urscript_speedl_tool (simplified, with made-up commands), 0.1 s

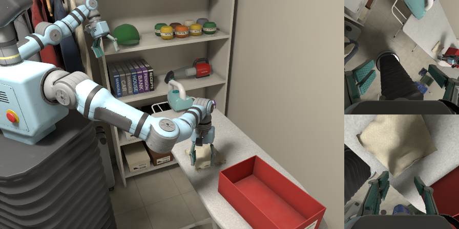R 102 689 786, 2 99 -11, 96 -5 -28, 63. L -318 388 1230, 28 94 -21, 80 -35 -48, 120. Camera 1624, -1 52 86, 100 3 0

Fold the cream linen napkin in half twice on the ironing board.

right: speedl(in_tool([0.019, 0.007, -0.010, 0.03, 0.02, 0.68]), a=5)
right: rq_move(133)
left: speedl(in_tool([0.000, 0.000, 0.000, 0.00, 0.00, 0.00]), a=5)
left: rq_move(0)
